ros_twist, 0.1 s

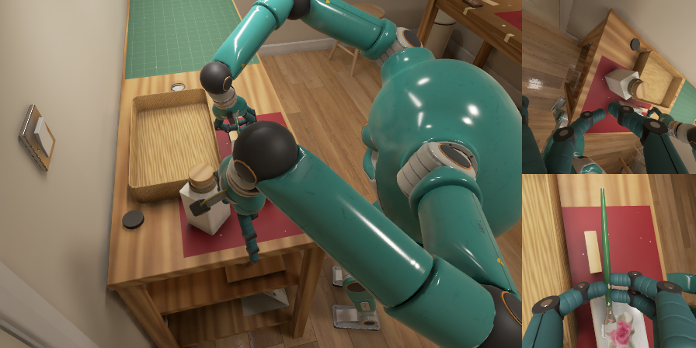R 512 -59 905, -12 -37 -92, -95 -23 22, 2, tips 0 -11 130, 12 8 131, -12 8 130. L 458 334 1071, 30 -36 -88, 58 -67 47, 47, tips 0 7 145, 12 -103 128, -12 -11 147. Base. Camera 359 691 1542, 8 -67 -74, -99 -12 0

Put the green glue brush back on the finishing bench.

right_twist: {linear: {x: 0.000, y: 0.000, z: 0.000}, angular: {x: 0.00, y: 0.00, z: 0.00}}
right_gripper: {position: 0.001}
right_thumb: {thumb_x: 0.000, thumb_y: 0.000, thumb_z: 0.000}
right_index: {index_x: 0.000, index_y: 0.000, index_z: 0.000}
right_middle: {middle_x: 0.000, middle_y: 0.000, middle_z: 0.000}
left_twist: {linear: {x: 0.000, y: 0.000, z: 0.000}, angular: {x: 0.00, y: 0.00, z: 0.00}}
left_gripper: {position: 0.047}
left_thumb: {thumb_x: 0.000, thumb_y: 0.000, thumb_z: 0.000}
left_index: {index_x: 0.000, index_y: 0.000, index_z: 0.000}
left_middle: {middle_x: 0.000, middle_y: 0.000, middle_z: 0.000}
cmd_vel: {linear: {x: 0.000, y: 0.000}, angular: {z: 0.00}}
